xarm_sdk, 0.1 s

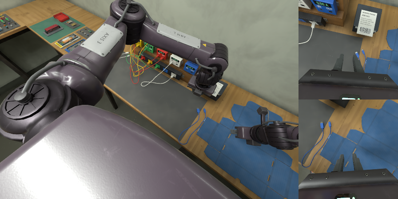R 509 -165 937, 28 19 -94, 57 -82 0, 25. L 559 86 985, 35 5 -94, 13 -99 -1, 28. Base. Camera 111 42 1528, 40 33 -86, 63 -78 0
right.set_servo_cartesian([508.5, -165.4, 937.3, -179.8, -19.9, 34.6])
right.set_gripper_position(195)
left.set_servo_cartesian([558.6, 86.0, 985.5, -179.6, -20.6, 7.2])
left.set_gripper_position(215)
base.move(0.0, 0.0, 0.0)

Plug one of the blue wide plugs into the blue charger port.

right.set_servo_cartesian([507.7, -149.7, 919.4, -179.9, -20.1, 34.6])
left.set_servo_cartesian([563.2, 53.5, 951.7, -180.0, -20.8, 17.3])
